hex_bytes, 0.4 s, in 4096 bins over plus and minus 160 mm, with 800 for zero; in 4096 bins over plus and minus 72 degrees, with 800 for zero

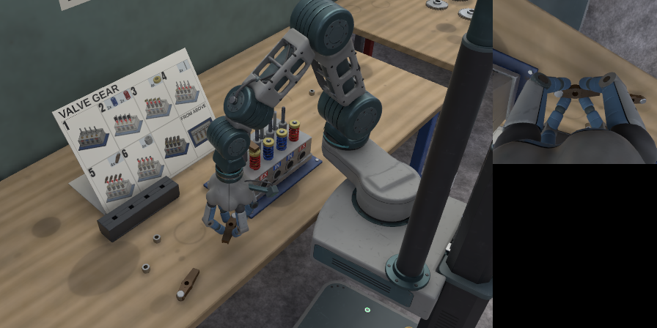R -43 928 828, 0 100 0, -88 -1 -48, 29, tips 0 -23 157, 24 0 157, 0 25 157, -24 0 157. Base. Camera 996, -1 67 75, 100 1 0

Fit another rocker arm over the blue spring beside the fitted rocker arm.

60E6074308037FD5F8E99800800800800800800800800800800800800800800800
